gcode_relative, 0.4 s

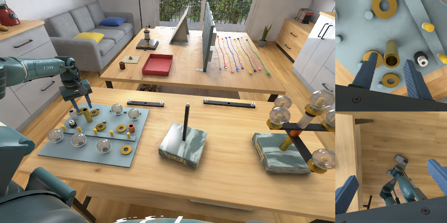R 330 -441 371, -1 -1 -100, -78 -62 1, 110. L 424 642 97, 0 0 -100, -89 45 0, 42. Base. Head 28 42. Camera 103 39 583, 66 35 -67, 47 -88 0

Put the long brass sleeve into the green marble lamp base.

T2 G91 G1 X0.2 Y-0.2 Z-16.4
